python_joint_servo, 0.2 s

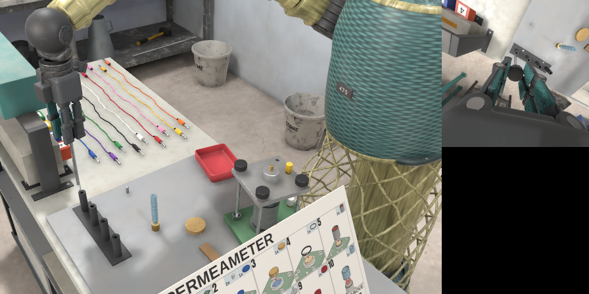R joints 120 18 49 70 -52 -75 15, 916 -109 264, 0 0 -100, -36 93 0, 26. Torso joints 619. Base. Camera 1047 772 840, -41 -69 -59, -87 49 4
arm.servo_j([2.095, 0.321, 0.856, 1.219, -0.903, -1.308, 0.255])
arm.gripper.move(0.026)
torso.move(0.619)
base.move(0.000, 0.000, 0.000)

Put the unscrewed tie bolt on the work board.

arm.servo_j([2.097, 0.323, 0.853, 1.232, -0.904, -1.300, 0.262])
arm.gripper.move(0.021)
